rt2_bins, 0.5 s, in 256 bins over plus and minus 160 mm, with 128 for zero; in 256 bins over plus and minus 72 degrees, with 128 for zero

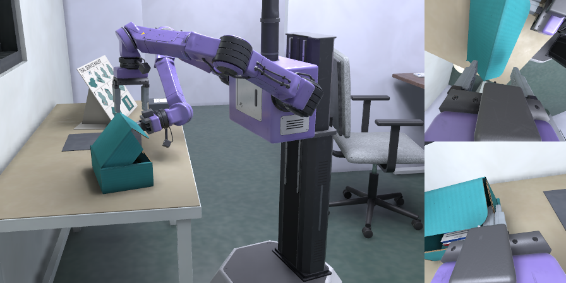R 544 -118 119, 98 -4 -19, -5 -100 -3, 5. L 543 24 235, 6 1 -100, -100 -6 -6, 76. Base. Camera 855 1446 585, -36 -88 -31, -92 38 -2

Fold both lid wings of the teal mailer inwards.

0 128 128 128 128 128 128 255 129 111 97 128 130 125 49 128 128 128
